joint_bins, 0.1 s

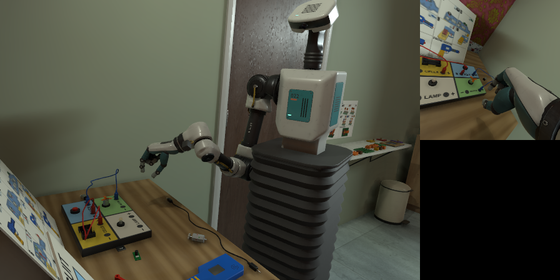R joints 6 3 116 -43 -82 49, 437 -371 152, 21 -29 -93, 50 -78 36, 14, tips 15 27 124, 15 67 125, 7 44 74, -10 40 66, -21 40 59. Torso joints 350. Base. Camera 1079 367 501, -78 -58 -22, -61 79 7

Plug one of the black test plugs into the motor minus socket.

117 131 135 131 131 111 37 128 128 128 128 128 128 128 128 128 128 128 128 128 128 128 128 128 128 128
